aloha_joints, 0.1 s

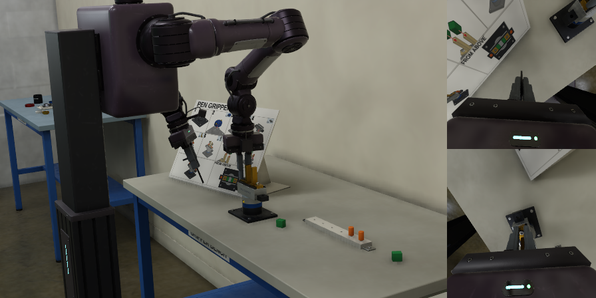R joints 93 5 -119 99 -61 -1 -73, 378 18 113, -1 0 -100, 97 -25 0, 9. L joints 79 84 -120 133 -36 -25 -100, 321 235 110, 25 -23 -94, -65 -76 1, 5. Torso joints 828. Base. Camera -551 -1636 621, 45 86 -22, 88 -47 -5
[1.384, 1.474, -2.097, 2.322, -0.629, -0.441, -1.741, 0.04, 1.627, 0.084, -2.076, 1.722, -1.069, -0.015, -1.270, 0.08, 0.828, 0.000, 0.000, 0.000]

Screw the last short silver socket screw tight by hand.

[1.381, 1.472, -2.099, 2.319, -0.623, -0.442, -1.744, 0.00, 1.580, 0.106, -2.030, 1.704, -1.117, -0.050, -0.937, 0.22, 0.830, 0.000, 0.000, 0.000]
